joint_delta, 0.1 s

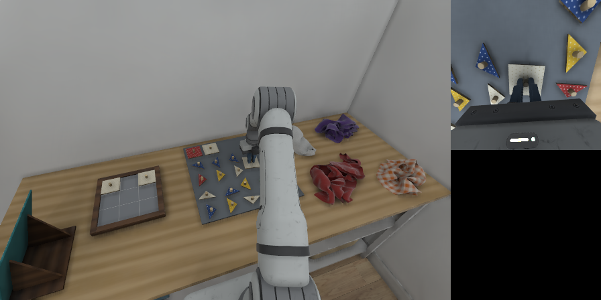R joints 19 57 80 0 43 -18, 662 -204 828, 0 0 -100, -1 -100 0, 11. Torso joints 541. Base. Camera 3 126 1577, 70 -21 -68, -29 -96 0

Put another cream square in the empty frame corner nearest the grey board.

R500497500500502500489
